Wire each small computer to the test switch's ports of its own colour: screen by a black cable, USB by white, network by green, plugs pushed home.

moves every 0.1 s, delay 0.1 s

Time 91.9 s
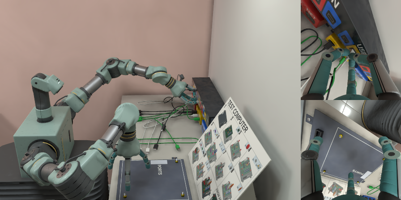C524 R480682494500600500498500600142t500418647i571541647m429541647e445648438 L558675638579561500561421501006t500504640i515496645m487495645e449639670

L496496500t500502500i501498500m498498500
L493491499t500500499i499499500m501499500
L486486499t500508502i503496501m497496501
L480483496500501501500t500511504i504495501m496496501e489488502
L471484489502503508500t500517505i508492501m492494501
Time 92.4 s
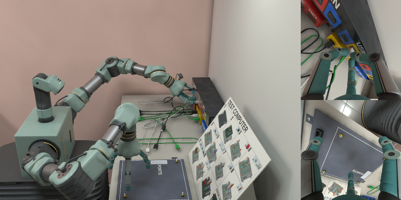C524 R480682494500600500498500600142t500418647i571541647m429541647e444648438 L556672637579561500561421501014t500509641i517494645m484493645e447638671

L465489479503506517500t500513504i505494501m494495501
L459494469505509525500t500509502
L455498463505511530500t500505501
L453499461506512533500m499499500
L454500461506512534500
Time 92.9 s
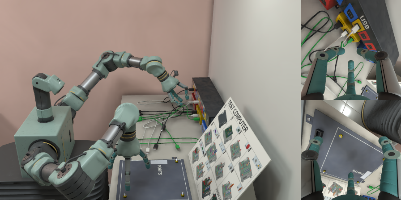C524 R479682494500600500498500600142t500418647i571541647m429541647e444648438 L539670627558582496581442489036t500526646i523487646m477487646e444629666

L457504463506512533500
L461508466505512531500
L466517471505511529500
L471526476504509526500
L480531484503506519500e523515483
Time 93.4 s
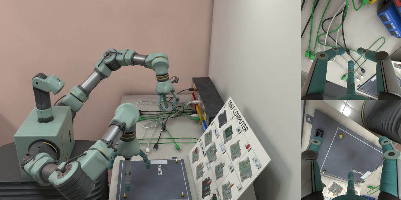C524 R479682494500600500498500600142t500418647i571541647m429541647e444648438 L520674612514599498594486470037t500527646i523487646m477487646e450622649

L488529491502504511500e518517495
L494522497
L496515500
L498507500500500500500
hold
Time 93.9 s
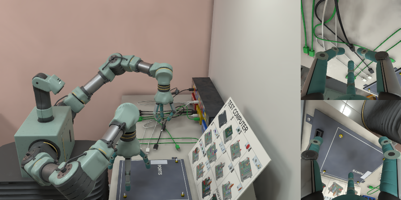C524 R479682494500600500498500600142t500418647i571541647m429541647e444648438 L516685608500600500594500466037t500527646i523487646m477487646e456627646

hold
L499499501
hold
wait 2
L498501499504501498500t500499499i498501499m502501499
L497504497509502496500t500493498i491505497m509505497
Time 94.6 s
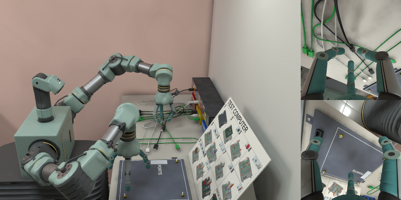C524 R479682494500600500498500600142t500418647i571541647m429541647e444648438 L516686608500600500594500466037t500527646i523487646m477487646e456627647

L496507494514503494500t500498500i497502499m503501499
L496509492517503493500t500493498i491505496m509505496
L496510492518503493500t500502502i504498502m497498502
L496511493518504493500
L496510495515503494500
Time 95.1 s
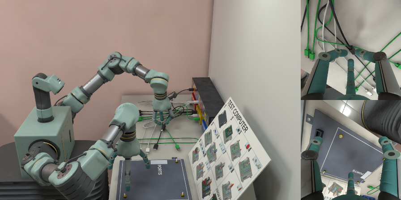C524 R479682494500600500498500600142t500418647i571541647m429541647e444648438 L515689607508598519593500462022t500521645i516491644m484491644e456624640

L497509498511502495500
L499509501506501497500
L500510503
L500512505
L501511505500500500500
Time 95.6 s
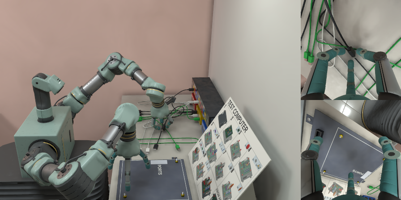C524 R479682494500600500498500600142t500418647i571541647m429541647e444648438 L515694606515593534591500459032t500524647i521488647m479488647e457622634

L500507504
L500503502
hold
Lt500496500i496502500m503502500
Lt500495498i494503498m505503498
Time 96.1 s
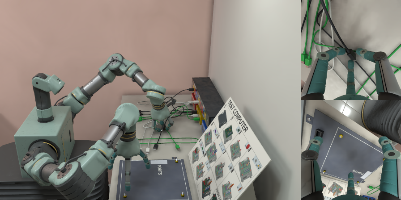C524 R479682494500600500498500600142t500418647i571541647m429541647e444648438 L515697607515593534591500459032t500524647i521488647m479488647e458624635

Lt500497500i497502500m503502500
Lt500495498i494503498m505503498
Lt500491496i490506495m510506495
Lt500496501i497502501m503502501
Lt500503502i503499502m497499502
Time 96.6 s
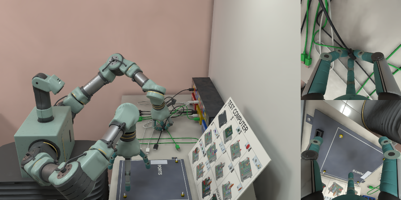C524 R479682494500600500498500600142t500418647i571541647m429541647e444648438 L515697607515593534591500459015t500516645i512492644m487492644e458624635

Lt500496498i496503498m504503498
Lt500488493i486508491m513508491
Lt500482491i480512487m520512487
Li483511490m516510491
L499497501
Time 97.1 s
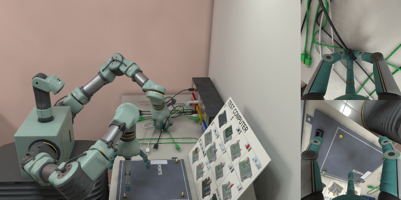C524 R479682494500600500498500600142t500418647i571541647m429541647e444648438 L515697607515593534591500459006t500515645i505493642m494493642e458624635

L498494500
L498489498
L497486496
L497488496
hold
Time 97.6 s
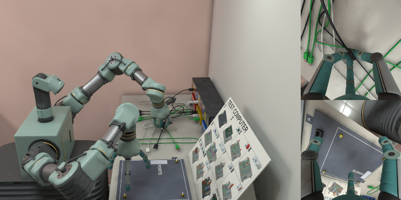C524 R479682494500600500498500600142t500418647i571541647m429541647e444648438 L515694606515593534591500459006t500515645i505493643m494493643e457623635

hold
hold
L503498492496496501500
L508497483492492502500
L514496471487488502500
L517495465484486503500
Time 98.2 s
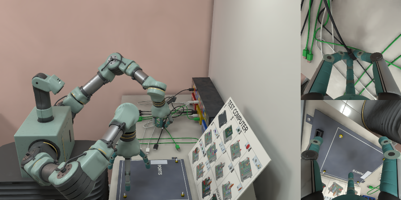C524 R479682494500600500498500600142t500418647i571541647m429541647e444648438 L516692603513594531593500462006t500515645i505493643m494493643e458623633

L519494461482484503500
L519494460482483503500
L520495464481483503500
L521496470481482503500
L519497482484480504500
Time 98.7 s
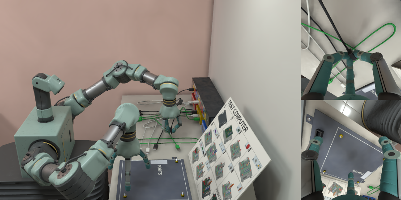C524 R479682493500600500498500600142t500418647i571541647m429541647e444648438 L524691586503600509599498486006t500515645i505493643m494493643e466630624

L515498493489478505500
L512499502492476506500
L511500507493475507500
L511500510493474507500
L512501513493475507500
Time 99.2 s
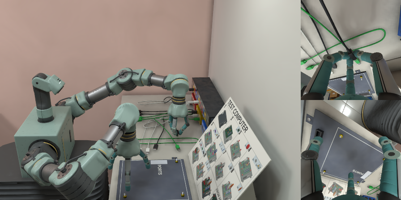C524 R479682494500600500498500600142t500418647i571541647m429541647e444648438 L531690581497600492599504515006t500515645i505493643m494493643e471638619

L511501514493475507500
L510501514493475507500
L508501514494475507500
L507502514494476507500
L505503514494478507500
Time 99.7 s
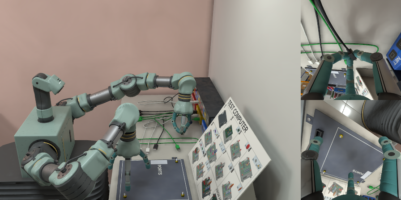C524 R479682494500600500498500600142t500418647i571541647m429541647e444648438 L537691586491597477583520553006t500515645i505493643m494493643e474645618

L503504515493479506500
L500505516493481506500
L498505516493481505500
L496505515493482505500
L496505513493482505500
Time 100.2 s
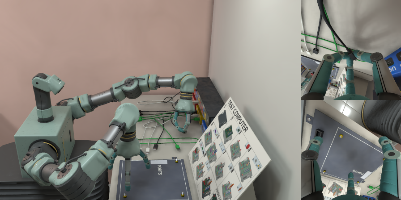C524 R479682493500600500498500600142t500418647i571541647m429541647e444648438 L539693591490594466562532572006t500515645i505493643m494493643e475650624

L496506511494486504500
L497508508496491503500
L497510504498496501500
L498510502
hold
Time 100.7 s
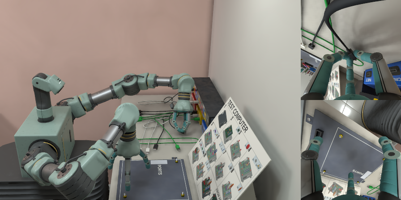C524 R479682494500600500498500600142t500418647i571541647m429541647e444648438 L538696596493590457543542580006t500515645i505493643m494493643e473651636

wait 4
L498500501
L497500501
hold
Lm512510492
L498500500
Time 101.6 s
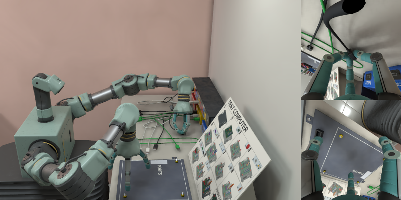C524 R479682494500600500498500600142t500418647i571541647m429541647e444648438 L538698596493590457543542580006t500515645i505493643m494493643e473651637

hold
hold
L499499501t500492497i494506496m506505496
L500499503t500499500i499500500m501500500
L500498504t500501500i501499500m499499500
L501497506t500503500i502499500m498499500
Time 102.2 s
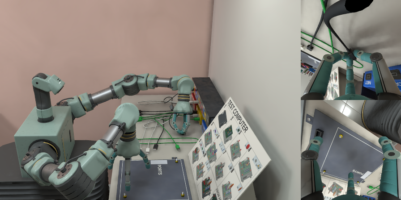C524 R479682494500600500498500600142t500418647i571541647m429541647e444648438 L538698596493590457543542580007t500515646i506493643m494493643e473651637

L501496506t500504500i503499500m497499500
L500494506t500506500i508498501m493498501
L498487506t500506500i510498502m491498502
L495479507t500503500i509498502m492498502
L492476508501502497500t500501501i506499502m494498502
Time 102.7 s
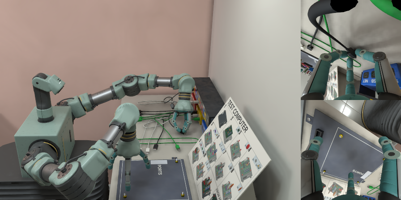C524 R480682494500600500498500600142t500418647i571541647m429541647e444648438 L539697598493590457543542580018t500521646i512490644m488490644e474651636

L489478507503506493500
L489484506505513486500i502500501m497499501
L490490505508519480500
L490495504509524475500
L489496504510526473500
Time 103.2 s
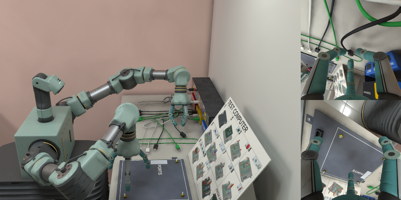C524 R479682494500600500498500600142t500418647i571541647m429541647e444648438 L536688601500592462558531575030t500523647i519489647m480488646e468644643

L489497504510526472500e476487533
L489497504510526472500
L488498504510526472500
L488498504510526473500
L489498505510526473500
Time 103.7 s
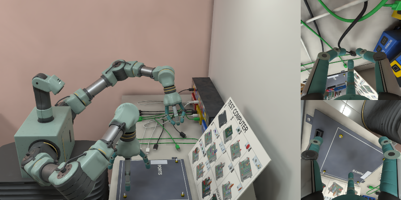C524 R479682494500600500498500600142t500418647i571541647m429541647e444648438 L533688603527592471587490548030t500523647i519489647m480488646e458638658

L489498505510526473500
L490499505510526472500
L490499504510526472500
L491499504510526472500
L492499504510526473500
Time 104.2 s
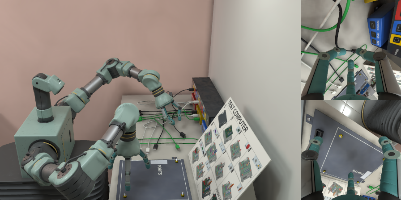C524 R479682494500600500498500600142t500418647i571541647m429541647e444648438 L530687605552580469585448508030t500523647i519489647m480488646e448640672

L493500504510525474500
L494501503509523476500
L495503502507518481500
L497505501505513486500
L500507499
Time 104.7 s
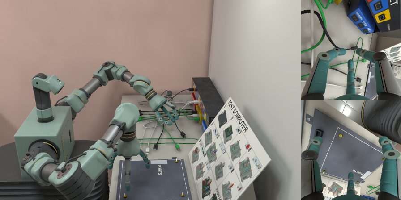C524 R479682494500600500498500600142t500418647i571541647m429541647e444648438 L527687606566562458556422472030t500523647i519489647m480488646e441649683

L503508497501503497500
hold
hold
hold
hold
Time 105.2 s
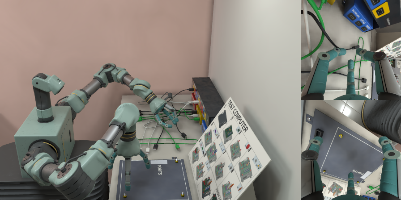C524 R480682494500600500498500600142t500418647i571541647m429541647e444648438 L528690606567559455549419467030t500523647i519489647m480488646e441651684

hold
hold
L500498499
hold
L500498499
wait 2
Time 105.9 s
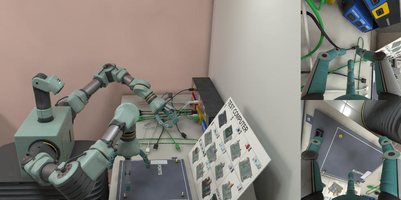C524 R479682494500600500498500600142t500418647i571541647m429541647e444648438 L529690605567559455549419467030t500523647i519489647m480488646e441651684

L502499496503504502500t500495500i496502500m504503500
L506499492507507505500
L510499488510511508500t500494500i495503500m504503500
L512499485512513510500t500495500i495503500m504503500e525482469
L512499484513514511500t500495500i495503500m504502500e528484465
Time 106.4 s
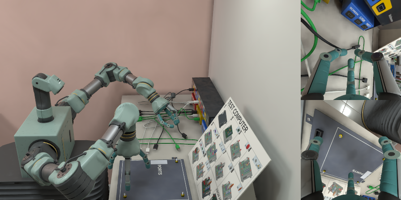C524 R479682494500600500498500600142t500418647i571541647m429541647e444648438 L530690603561565455551424459021t500518647i516491647m483490647e445649680

L512499483514515511500t500495500i495503500m504502500
L512499483514515511500t500495500i495503500m505502500
L512500483514515511500t500495500i495503500m504503500
L512500483514515511500t500494500i495503500m505503500
L512500483513514511500t500494500i495503500m505503500
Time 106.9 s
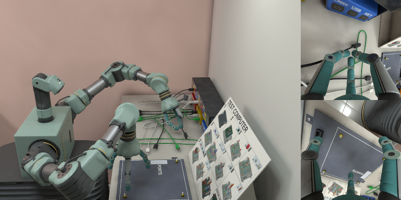C524 R479682494500600500498500600142t500418647i571541647m429541647e444648438 L536691596538583459550444434006t500510647i509495647m489494647e457643663

L509501486511512509500t500494500i494503500m505503500
L506503490508509506500t500493499i494504499m505503499
L503507495504505503500t500496498i495503497m504502498
L501509499t500498498i497502497m503502498
L500508501t500498498m504502498
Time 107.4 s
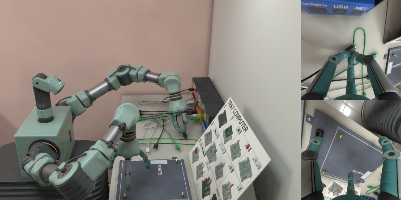C524 R479682493500600500498500600142t500418647i571541647m429541647e444648438 L539693591521592467544461419000t500506649i506495649m492495648e466641646

Lt500495497i495504497m506504497
L501503502t500493497i494504497m508504497
L504502503t500494497i494503497
L507503504
L507503504502500500500t500495497i495502497m506503496
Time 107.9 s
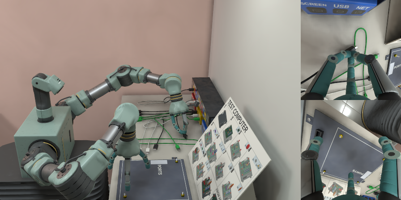C524 R479682494500600500498500600142t500418647i571541647m429541647e444648438 L540694591521592467544461419000t500507648i506497647m493496648e466642646

L507504504508499500500
L505505502516499500500t500492497i493503497m507503496
L504506500524498500500
L501507497529497500500t500492497
L498509496531495500500t500490495i489505494m511504494
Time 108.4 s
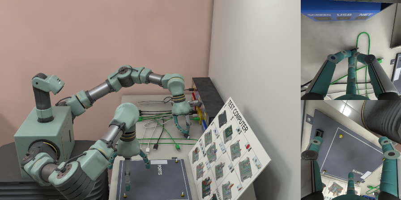C524 R479682494500600500498500600142t500418647i571541647m429541647e444648438 L543694592522596481544473415000t500508648i506497648m493497648e468640637

L495510495532494500500e507496442
L495503494532493502500t500494496i492505495m508505496e508506436
L495502495531492505500t500493496i491505495m508505496e511519432
L493501497522493505500t500499497i496502496m503502497e508517452
L491501501t500508499i506497498m494497499e504509481
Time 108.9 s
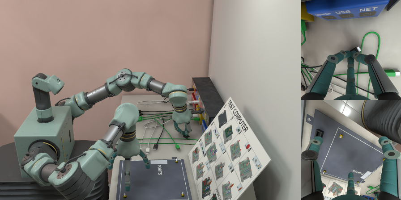C524 R479682493500600500498500600142t500418647i571541647m429541647e444648438 L542696591519594527552514415000t500506647i506496648m494496647e471638612

L491500506501499499500t500513500i512494499m488493500e500500511
L491499509496502497500t500515501i512494500m488493500e500497527
L493500509491503496500t500515502e498497537
L495501508489504496500t500513502
L498501506490503497500i502499500
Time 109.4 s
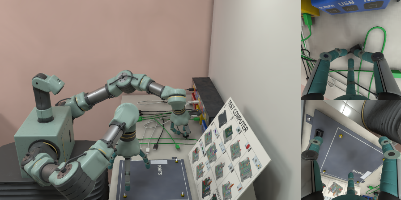C524 R479682494500600500498500600142t500418647i571541647m429541647e444648438 L539696592519593533553518417023t500519645i517490646m482490646e471638615

Lt500507502
hold
hold
Lt500502501
hold
